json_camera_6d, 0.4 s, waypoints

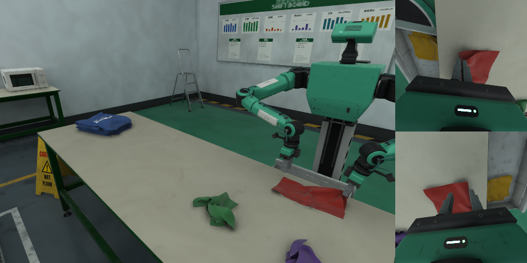R 441 181 1118, 0 93 37, 70 -27 67, 40. L 636 262 968, -16 85 50, -69 27 -67, 3. Base. Camera 1459, 0 -93 -37
{"right": {"position": [0.441, 0.181, 1.118], "rotation": [-0.717, -0.264, 0.645, 0.697, -0.266, 0.666], "gripper": 0.040}, "left": {"position": [0.636, 0.262, 0.968], "rotation": [0.707, 0.449, -0.546, -0.689, 0.268, -0.673], "gripper": 0.003}, "base": [0.000, 0.000, 0.000]}

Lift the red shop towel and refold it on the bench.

{"right": {"position": [0.441, 0.181, 1.118], "rotation": [-0.717, -0.264, 0.645, 0.697, -0.266, 0.666], "gripper": 0.040}, "left": {"position": [0.644, 0.266, 0.977], "rotation": [0.721, 0.398, -0.567, -0.684, 0.272, -0.677], "gripper": 0.000}, "base": [0.000, 0.000, 0.000]}
